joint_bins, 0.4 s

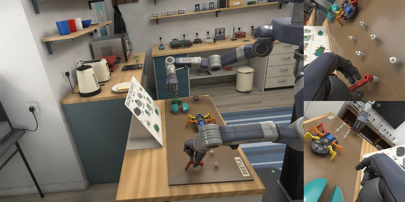R joints 31 70 -52 37 100 -95 -88, 598 -201 941, 0 25 -97, 0 97 25, 62, tips 15 -6 124, 15 99 125, 6 44 74, -10 40 66, -22 39 59. L joints 55 64 -67 56 94 -83 -101, 561 333 870, 26 0 -97, 0 100 0, 18, tips 14 -30 124, 24 -63 125, 6 -63 126, -10 -40 66, -21 -39 59. Torso joints 563. Base. Camera 643 1006 1480, 8 -90 -42, -99 -4 -12

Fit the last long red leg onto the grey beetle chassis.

128 128 128 128 128 128 128 165 128 128 128 128 128 128 128 128 128 128 128 128 128 128 128 128 128 128 127 128 128 128 24 129 125 128 128 132 128 128 133 127 128 128 128 128 128 128 128 128 128 128
